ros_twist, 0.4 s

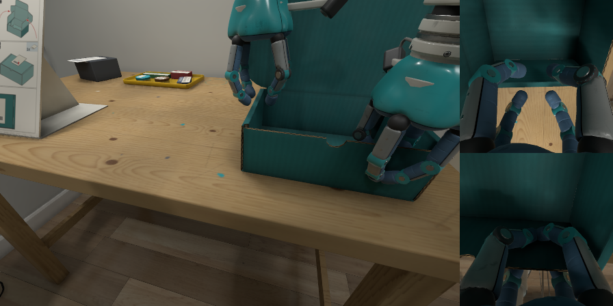R 381 -137 43, 6 1 -100, -75 -66 -5, 0, tips 0 -6 121, 7 0 121, 0 8 123, -7 0 122. L 479 17 100, -1 -9 -100, -79 -62 6, 36, tips 0 24 123, 24 0 123, 0 -25 123, -25 0 123. Base. Head 9 33. Camera 164 14 193, 83 13 -55, 16 -99 0

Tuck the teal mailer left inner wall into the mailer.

right_twist: {linear: {x: 0.000, y: 0.000, z: 0.000}, angular: {x: 0.00, y: 0.00, z: 0.00}}
right_gripper: {position: 0.000}
right_thumb: {thumb_x: 0.000, thumb_y: 0.000, thumb_z: 0.000}
right_index: {index_x: 0.000, index_y: 0.000, index_z: 0.000}
right_middle: {middle_x: 0.000, middle_y: 0.000, middle_z: 0.000}
right_ring: {ring_x: 0.000, ring_y: 0.000, ring_z: 0.000}
left_twist: {linear: {x: -0.002, y: -0.029, z: -0.030}, angular: {x: -0.03, y: 0.01, z: 0.00}}
left_gripper: {position: 0.036}
left_thumb: {thumb_x: 0.000, thumb_y: 0.000, thumb_z: 0.000}
left_index: {index_x: 0.000, index_y: 0.000, index_z: 0.000}
left_middle: {middle_x: 0.000, middle_y: 0.000, middle_z: 0.000}
left_ring: {ring_x: 0.000, ring_y: 0.000, ring_z: 0.000}
cmd_vel: {linear: {x: 0.000, y: 0.000}, angular: {z: 0.000}}
head: {pan: 0.00, tilt: 0.00}
